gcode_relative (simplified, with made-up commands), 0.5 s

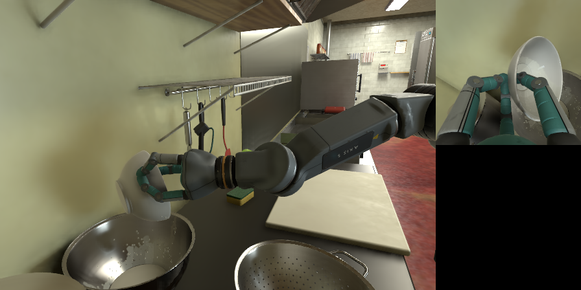R 876 285 298, 99 8 -9, -5 -45 -89, 0, tips 0 -8 143, 6 5 144, -7 -3 141. Camera 604 696 485, 27 -93 -27, -96 -27 -4

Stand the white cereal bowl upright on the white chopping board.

G91 G1 X-21.0 Y-17.2 Z-9.3 A-30.3 B1.7 C11.2 S29.3
M100 (index) -1.0 0.0 -0.2
